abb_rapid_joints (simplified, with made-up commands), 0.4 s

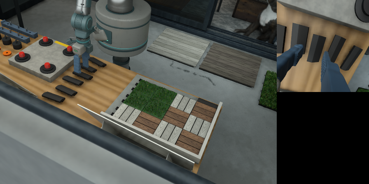R joints -25 39 121 0 21 -82, 441 193 61, -1 0 -100, -95 -30 1, 53. Torso joints 282. Base. Camera 1064 1111 919, -55 -48 -68, -71 70 8
MoveAbsJ [-25.2,39.1,120.8,0.0,20.5,-82.4], v10, fine, tool0;
g_MoveTo 52.7;
Set_torso [282.1];
Set_base [0.0,0.0,0.0];

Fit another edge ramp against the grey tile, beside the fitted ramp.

MoveAbsJ [-22.9,43.1,120.2,-0.2,17.2,-85.0], v100, fine, tool0;
g_MoveTo 48.7;
Set_base [0.0,-0.1,0.0];
